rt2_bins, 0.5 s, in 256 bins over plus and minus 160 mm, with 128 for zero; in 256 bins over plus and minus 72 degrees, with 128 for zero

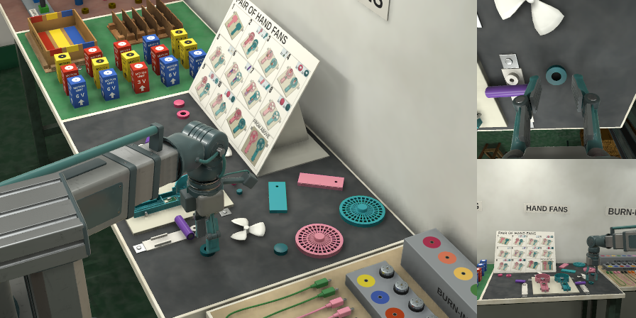R 290 -474 37, 0 0 -100, -100 -1 0, 42. Camera -844 -40 1084, 75 -33 -58, -41 -91 -1

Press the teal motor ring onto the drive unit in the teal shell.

0 128 128 119 128 128 128 143
